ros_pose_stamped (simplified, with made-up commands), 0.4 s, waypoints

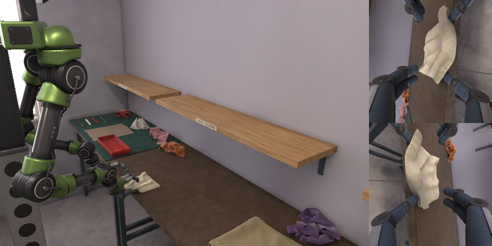R 366 -74 824, 84 34 -43, 45 -1 89, 50, tips 0 -34 146, 12 33 147, -12 33 147. L 367 53 825, 84 -34 -42, -45 0 -90, 49, tips 0 34 145, 12 -33 147, -12 -33 147. Base. Camera -125 -1279 1607, 52 78 -33, 83 -56 0
right_pose: {position: {x: 0.3663, y: -0.0737, z: 0.8241}, orientation: {x: 0.532, y: 0.655, z: 0.468, w: 0.260}}
right_gripper: {position: 0.0498}
right_thumb: {thumb_x: 0.0000, thumb_y: -0.0340, thumb_z: 0.1457}
right_index: {index_x: 0.0115, index_y: 0.0332, index_z: 0.1470}
right_middle: {middle_x: -0.0115, middle_y: 0.0326, middle_z: 0.1467}
left_pose: {position: {x: 0.3668, y: 0.0534, z: 0.8251}, orientation: {x: -0.528, y: 0.656, z: -0.471, w: 0.263}}
left_gripper: {position: 0.0493}
left_thumb: {thumb_x: 0.0000, thumb_y: 0.0337, thumb_z: 0.1455}
left_index: {index_x: 0.0115, index_y: -0.0326, index_z: 0.1466}
left_middle: {middle_x: -0.0115, middle_y: -0.0327, middle_z: 0.1467}
base: {forward: 0.0000, left: 0.0000, turn_left: 0.000}

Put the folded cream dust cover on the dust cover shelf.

right_pose: {position: {x: 0.3958, y: -0.0733, z: 0.8219}, orientation: {x: 0.567, y: 0.673, z: 0.426, w: 0.208}}
right_thumb: {thumb_x: 0.0000, thumb_y: -0.0339, thumb_z: 0.1456}
right_index: {index_x: 0.0115, index_y: 0.0333, index_z: 0.1469}
right_middle: {middle_x: -0.0115, middle_y: 0.0327, middle_z: 0.1467}
left_pose: {position: {x: 0.3968, y: 0.0533, z: 0.8225}, orientation: {x: -0.565, y: 0.674, z: -0.428, w: 0.209}}
left_gripper: {position: 0.0500}
left_thumb: {thumb_x: 0.0000, thumb_y: 0.0340, thumb_z: 0.1455}
left_index: {index_x: 0.0115, index_y: -0.0335, index_z: 0.1465}
left_middle: {middle_x: -0.0115, middle_y: -0.0330, middle_z: 0.1467}
